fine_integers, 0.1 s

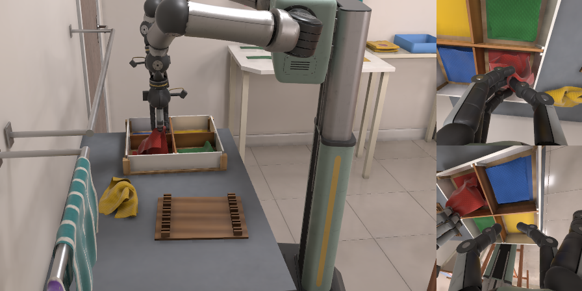R 532 -123 200, -15 20 -97, 6 -98 -21, 26, tips 0 -22 145, 23 103 129, 0 21 147, -23 103 129. L 501 67 144, 1 -5 -100, -20 98 -5, 0, tips 0 9 144, 23 1 145, 0 -9 147, -23 1 145. Base. Camera 241 1535 800, 3 -90 -44, -100 -5 3
53249,-12256,20003,-29228,-1112,2048,2563,0,-2236,14470,2303,10251,12906,0,2097,14653,-2303,10255,12885,50066,6733,14361,-3093,31219,-774,43,0,929,14359,2303,55,14491,0,-884,14658,-2303,136,14482,0,0,0

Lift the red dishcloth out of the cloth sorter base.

53248,-12267,19991,-29226,-1113,2049,2609,0,-2250,14465,2303,10218,12895,0,2149,14704,-2303,10207,12927,50189,6703,14599,-3093,31222,-759,0,0,442,14153,2303,164,14434,0,-282,14442,-2303,187,14464,2,-12,-5
